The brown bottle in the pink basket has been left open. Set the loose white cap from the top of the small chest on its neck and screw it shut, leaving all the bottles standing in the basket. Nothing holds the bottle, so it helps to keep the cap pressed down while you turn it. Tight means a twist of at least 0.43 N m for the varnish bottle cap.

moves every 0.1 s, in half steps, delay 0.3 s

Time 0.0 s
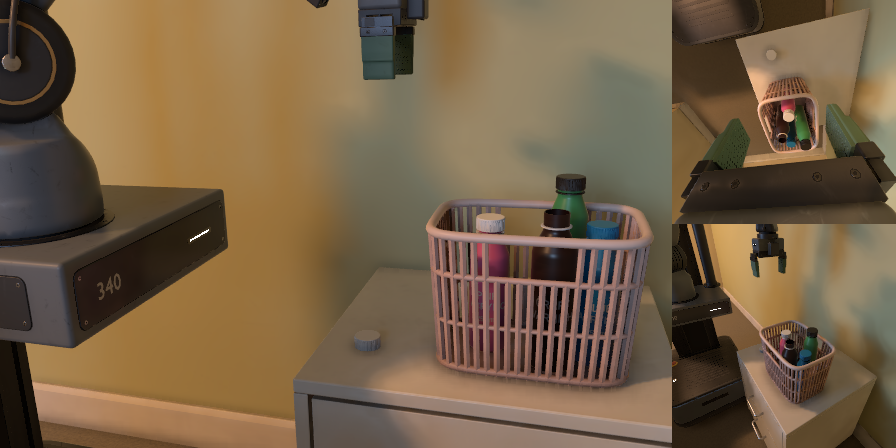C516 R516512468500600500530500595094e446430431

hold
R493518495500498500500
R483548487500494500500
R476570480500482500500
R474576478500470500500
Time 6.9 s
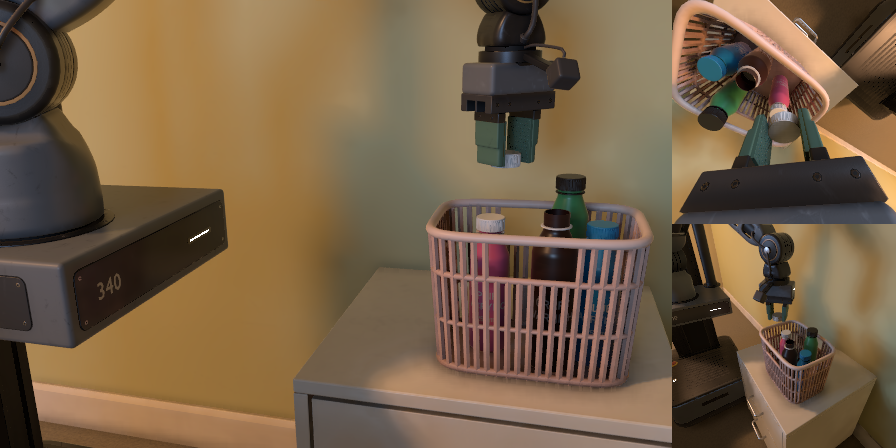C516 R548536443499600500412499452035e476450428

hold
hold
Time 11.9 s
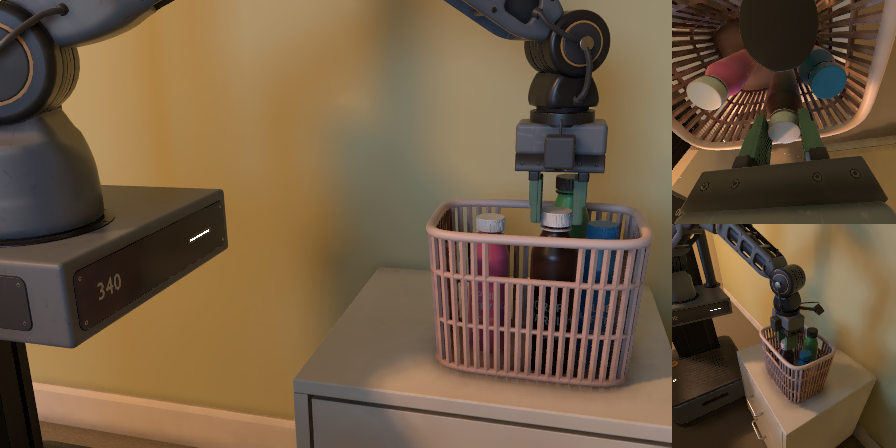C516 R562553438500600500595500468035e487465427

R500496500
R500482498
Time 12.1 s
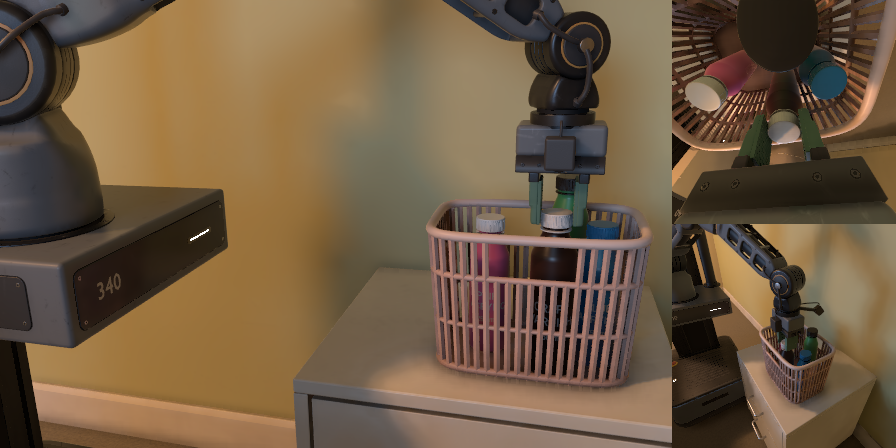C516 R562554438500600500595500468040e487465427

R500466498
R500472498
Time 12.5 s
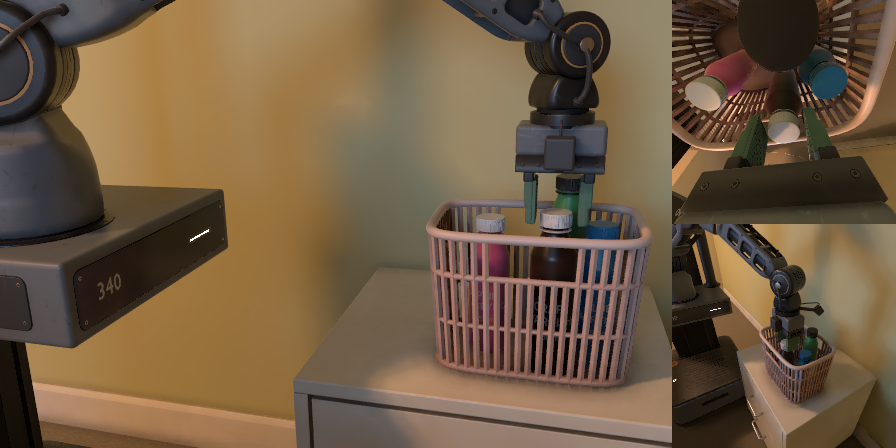C516 R562553438500600500595500468047e487465427

hold
R500500500500500500478
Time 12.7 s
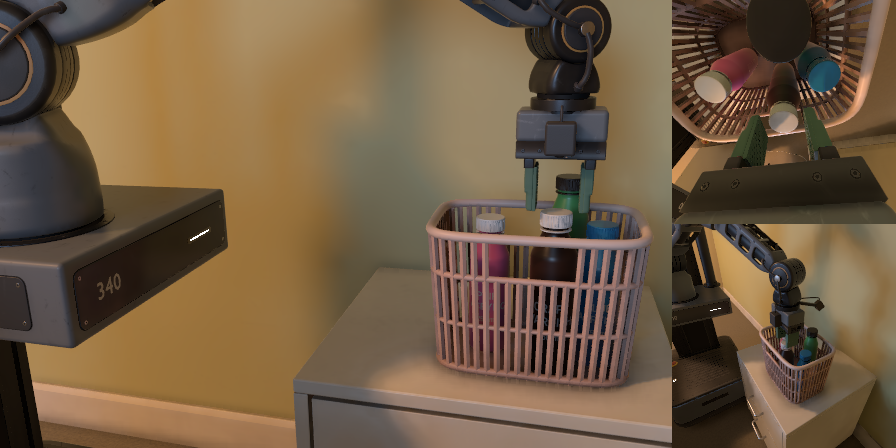C516 R562549438500600500595500468047e486463427

R498500498
hold
R498502500
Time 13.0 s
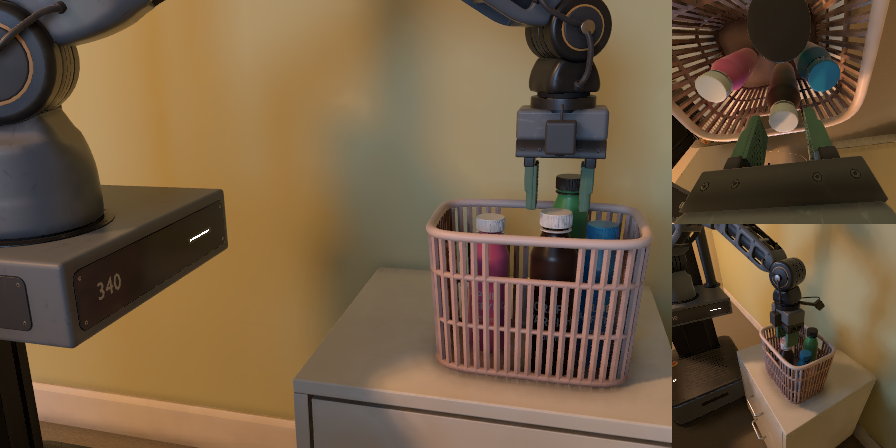C516 R562549438500600500595500468047e486463427

R500508500
R498516500
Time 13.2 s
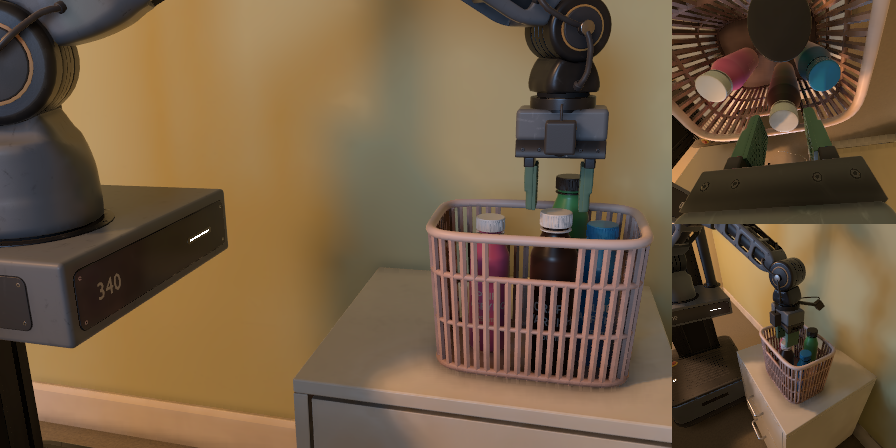C516 R562549438500600500595500468041e486463427

R496520498500500502500
R492524499
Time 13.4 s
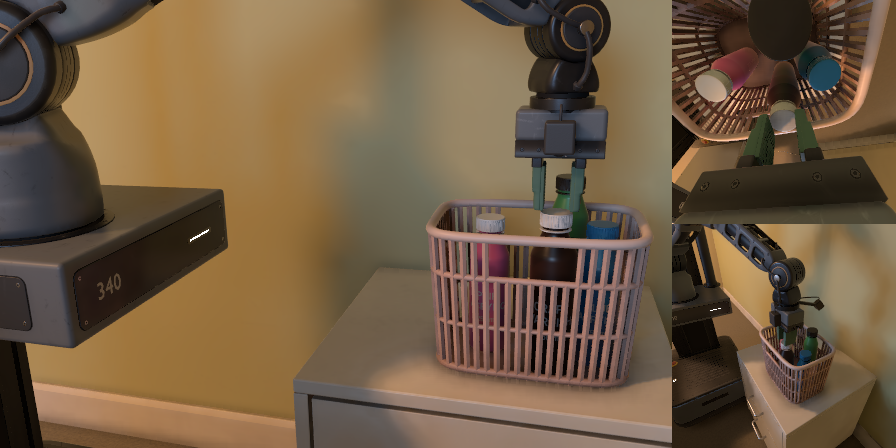C516 R562549438500600500595500468028e486463426

R488532499500500500500
R480538500498500498500
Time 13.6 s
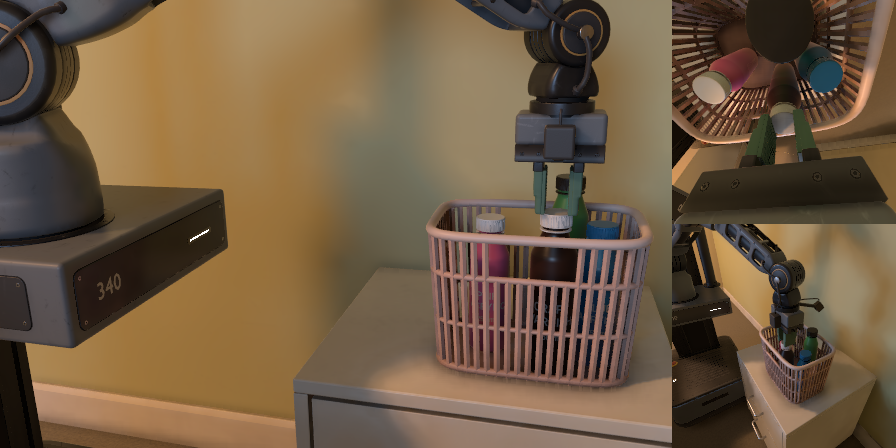C516 R562550438500600500595500468025e486463427

R480544500498500500500
R482550498498500502500
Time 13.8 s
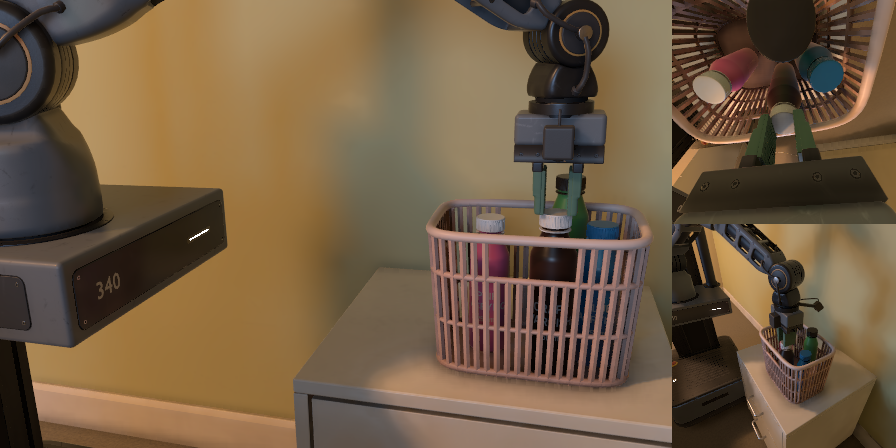C516 R561550438501600500595499468025e486463426

R484552497
hold
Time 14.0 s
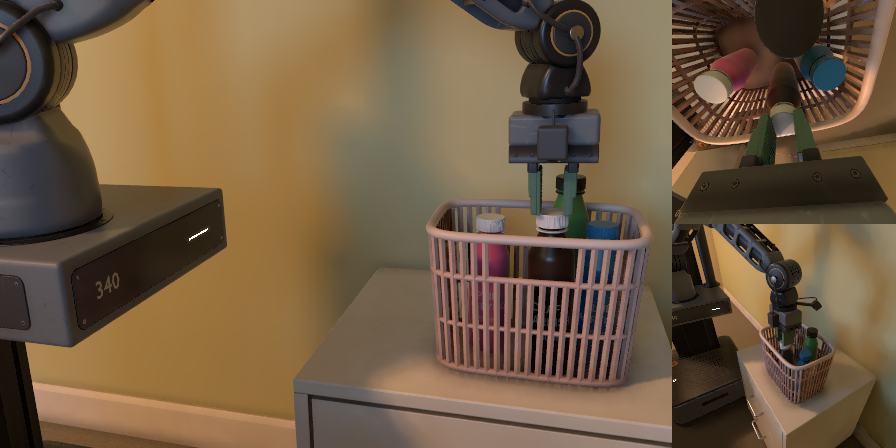C516 R560550438503600500595497468025e485461427

hold
hold
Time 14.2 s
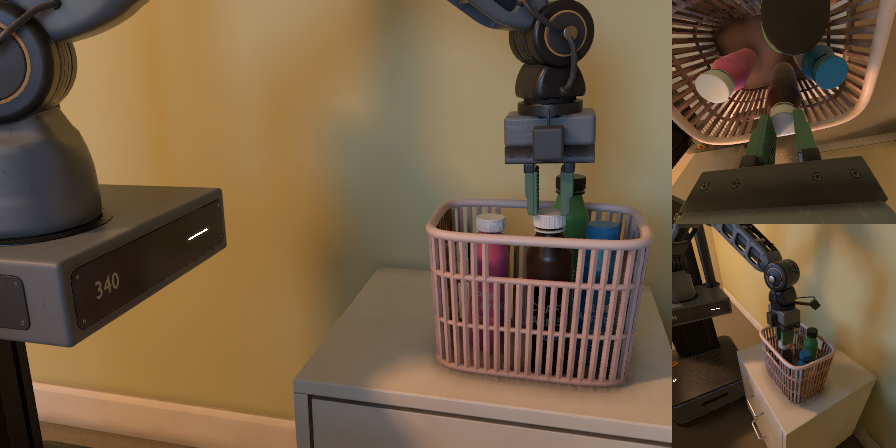C516 R560550438505600500595495468025e485460427

R490556497499516508500
R490558497499532508500
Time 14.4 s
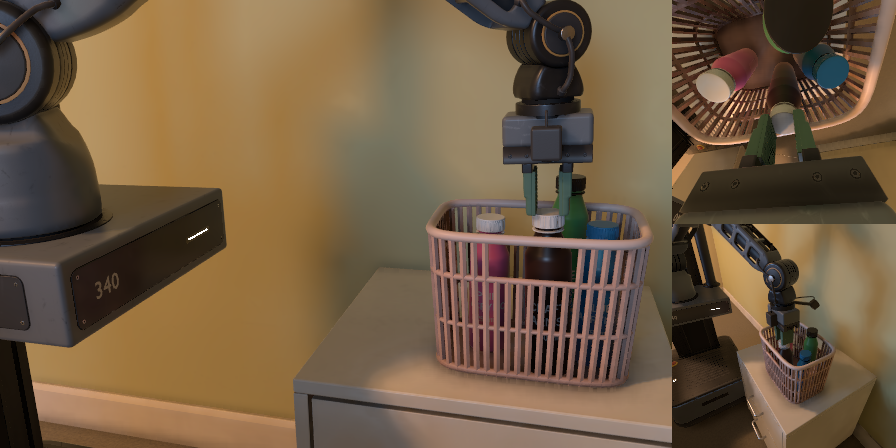C516 R559550438505600500595495468025e484460427

R488558497501538508500
R488558497501540508500
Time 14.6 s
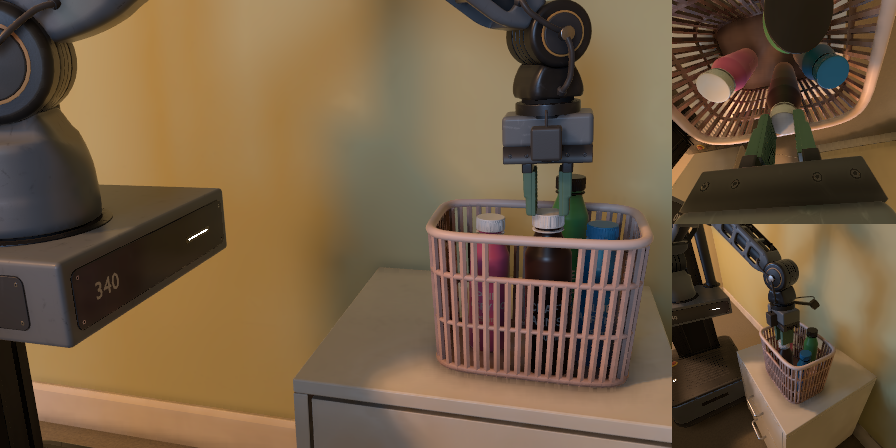C516 R559550438505600500594495467025e484460427

R488558497499540508500
R488558499499538508500
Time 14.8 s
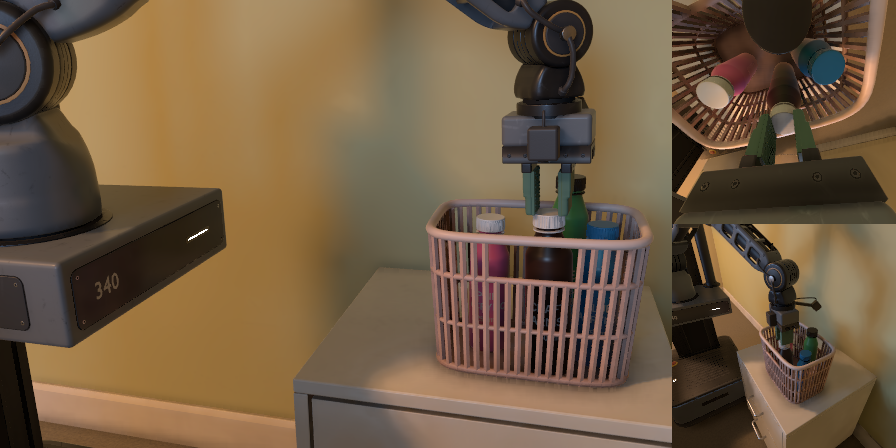C516 R560550438505600500591496458025e485460427

R488558499499530506500
R488558497499522506500
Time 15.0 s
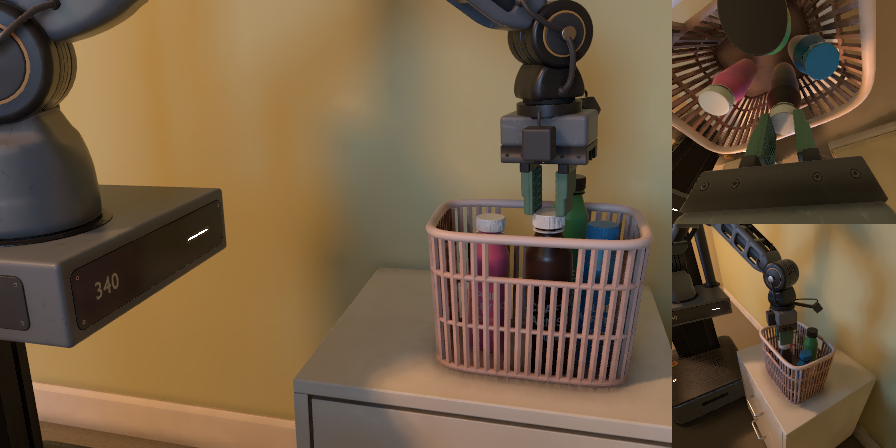C516 R560550438505600500582496443025e485460426

R488558497499518508500
R488558497499516508500
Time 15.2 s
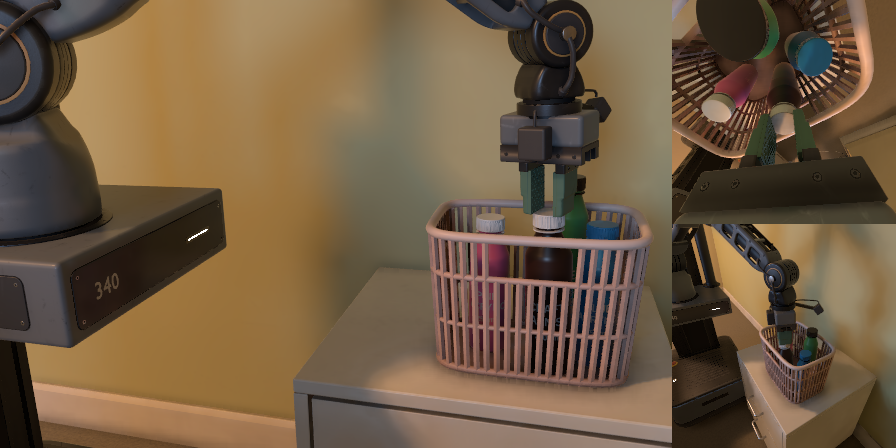C516 R560550438505600500575496434025e485460427

R488558497499516508500
R488558497499516508500
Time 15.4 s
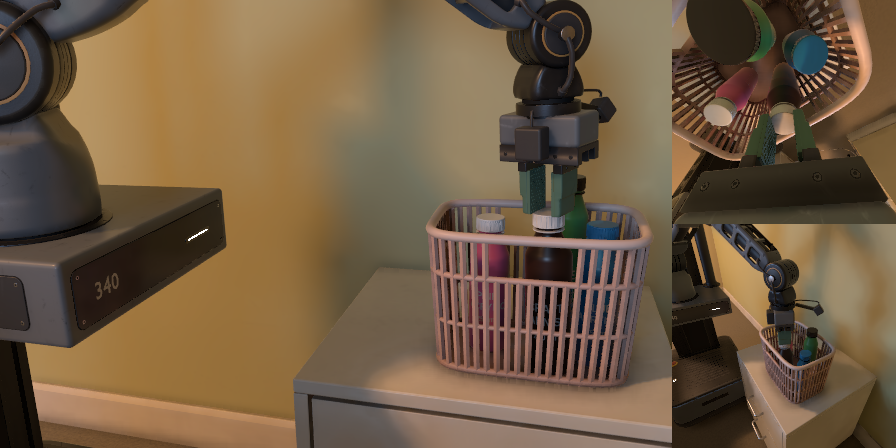C516 R559550438505600500571496430025e484460427

R488558497499516508500
R504504500500500500500
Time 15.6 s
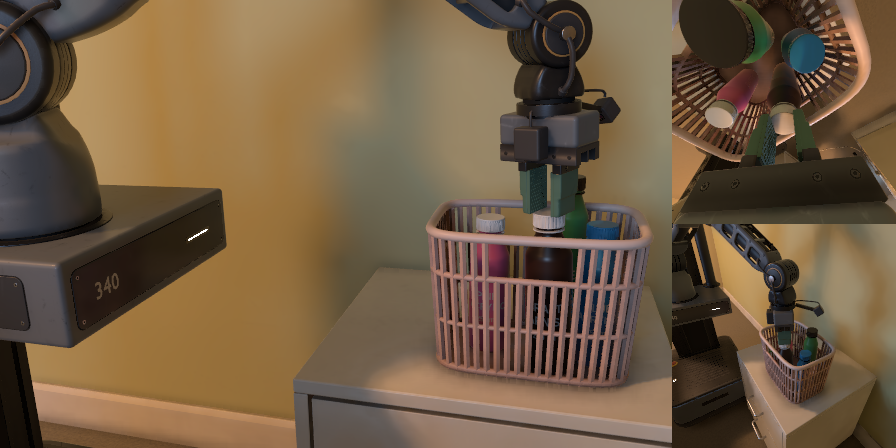C516 R559550438505600500568496427025e484460427

hold
hold
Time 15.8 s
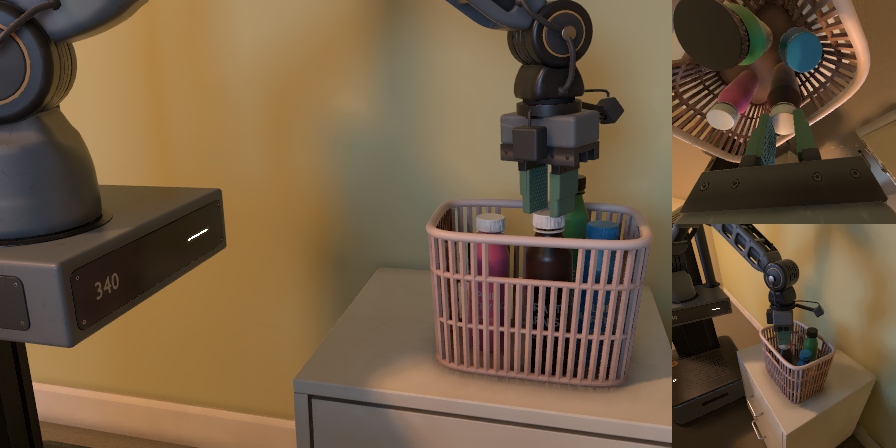C516 R560550438505600500565497424025e484460427

hold
hold
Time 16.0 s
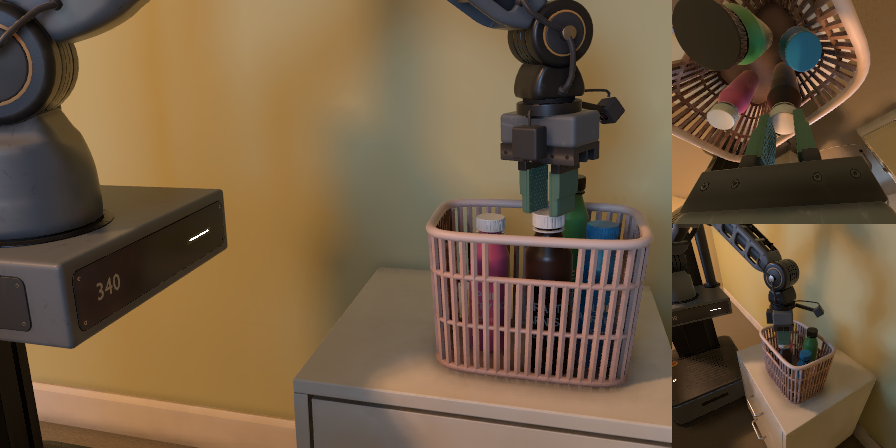C516 R560550438505600500566497425025e484460427

R500504500
R500494500
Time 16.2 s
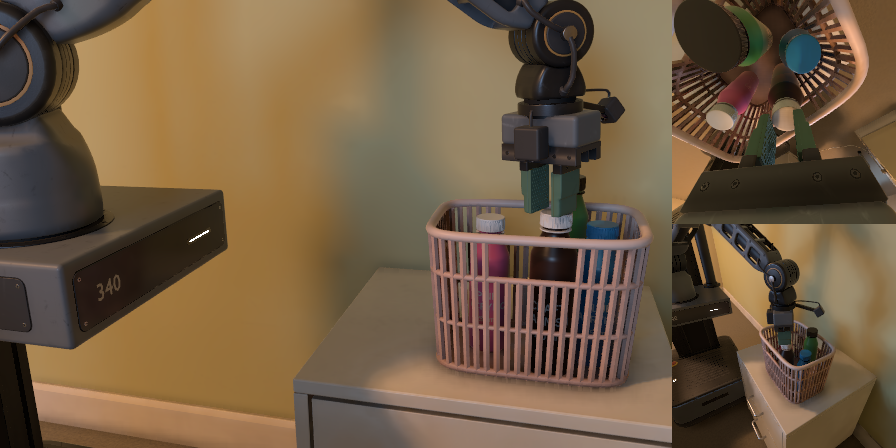C516 R560550438505600500566497425025e484460426

R498478500500500500540
R492450499500500500540
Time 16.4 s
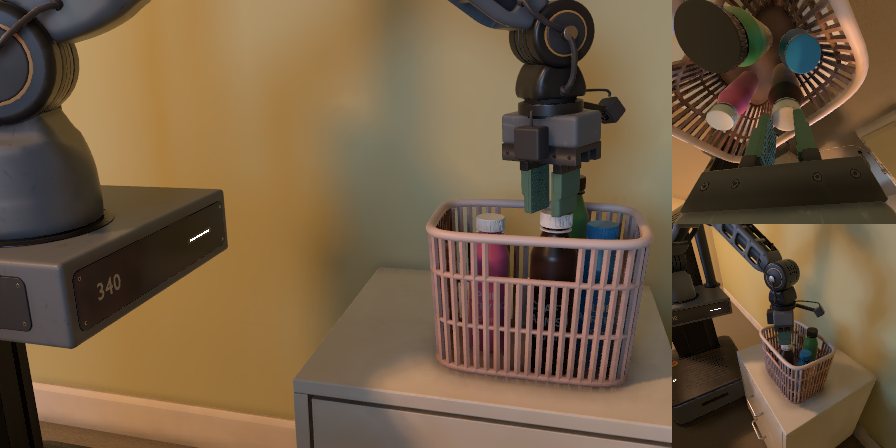C516 R560550438505600500565497424025e484460426

R482428498500500500540
R463414495500500500540
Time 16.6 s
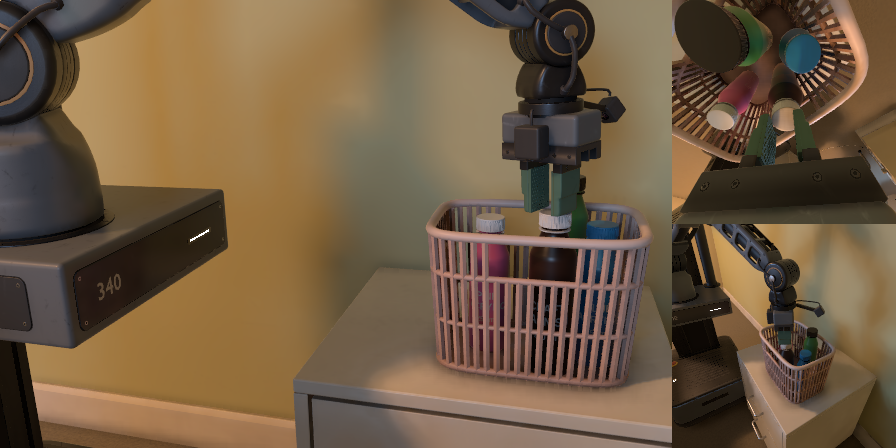C516 R560550438505600500565497424025e484460426

R445414493500500500540
R427422488500500502540
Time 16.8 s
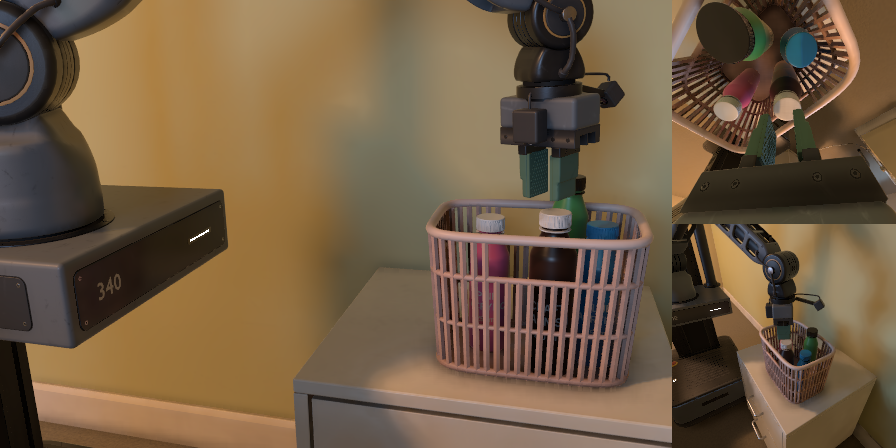C516 R559546438505600500565497424025e482457426

R421436487498500502540
R429458488498500500538
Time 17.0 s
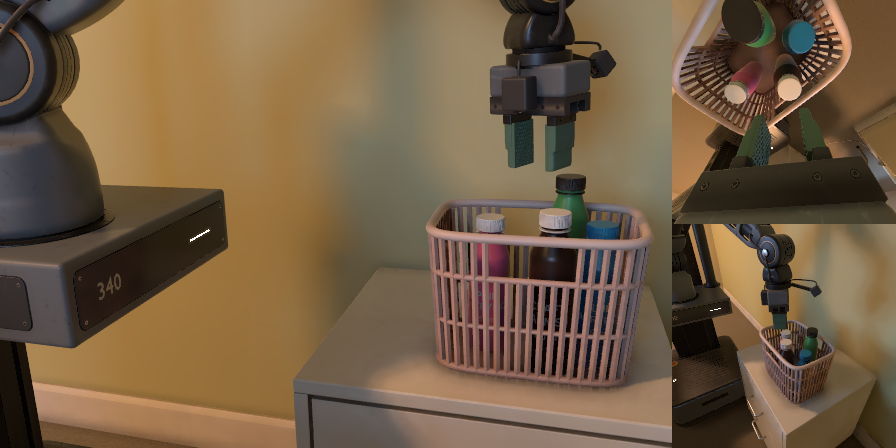C516 R555535437505600500565497424042e478451426

R443476493500500500500
R465490495
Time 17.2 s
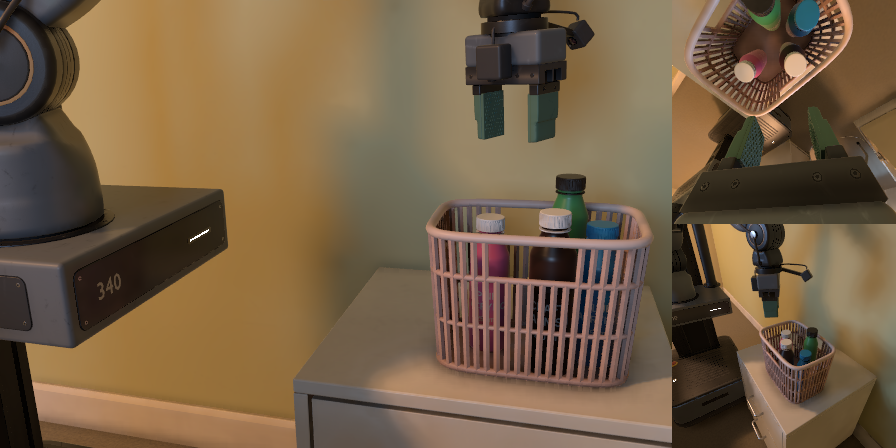C516 R547527436505600500565497424060e470443424

hold
hold
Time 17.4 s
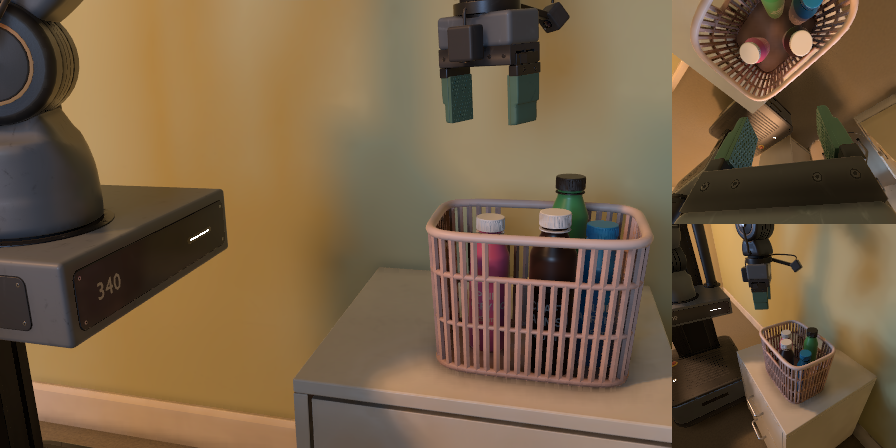C516 R540523435506600499565496424078e463437423

hold
hold
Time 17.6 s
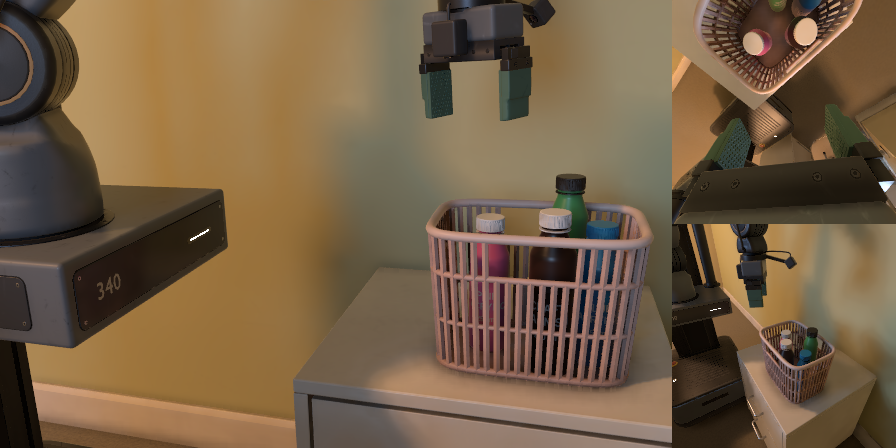C516 R537522435505600500565496424094e459435423

hold
R500500500
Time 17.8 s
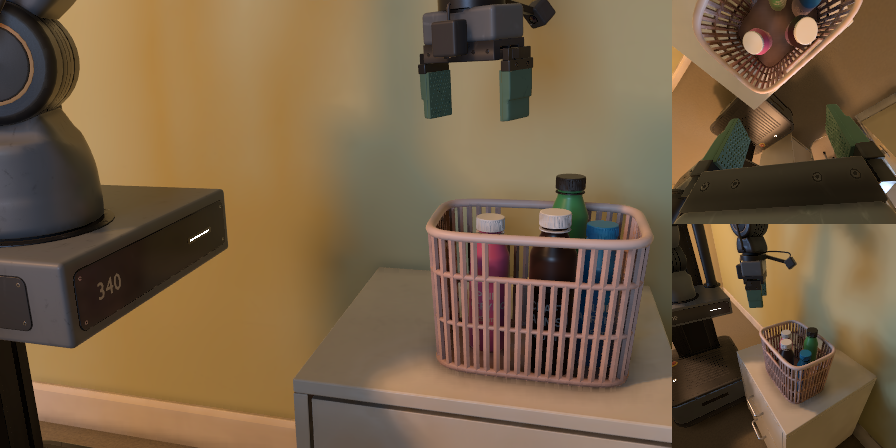C516 R537522435505600500565497424094e459435423

hold
hold
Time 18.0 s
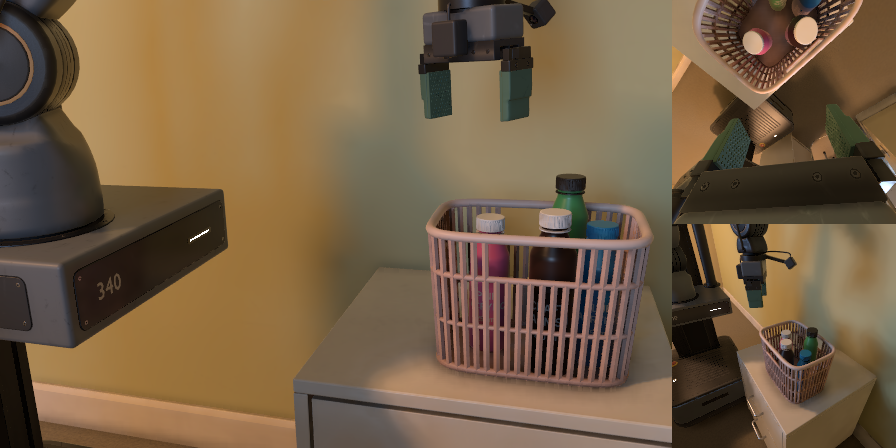C516 R537522435505600500565497424094e459435423

hold
hold
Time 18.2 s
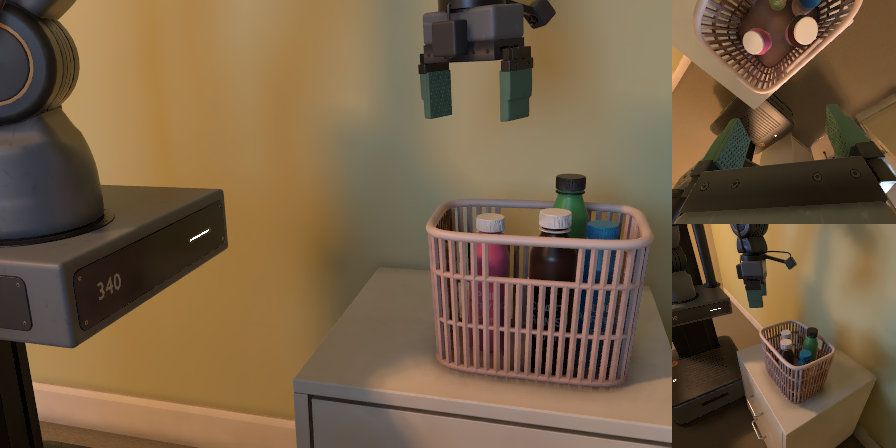C516 R537522435505600500565497424094e459435423

hold
hold
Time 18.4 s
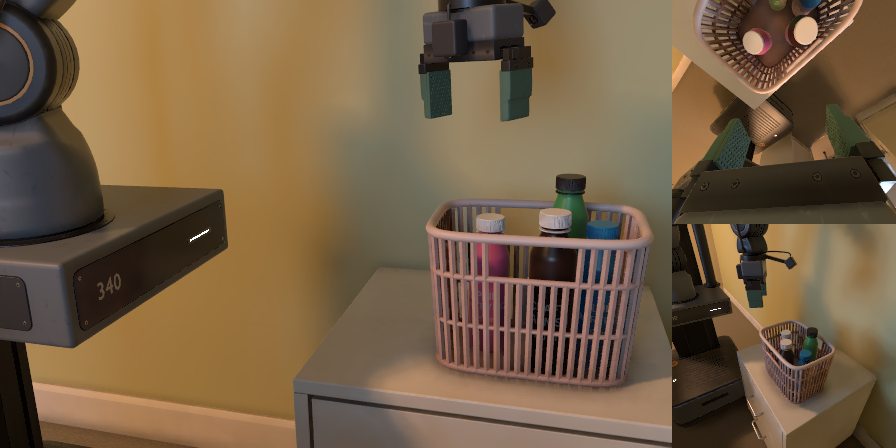C516 R537522435505600500565497424094e459435423

done
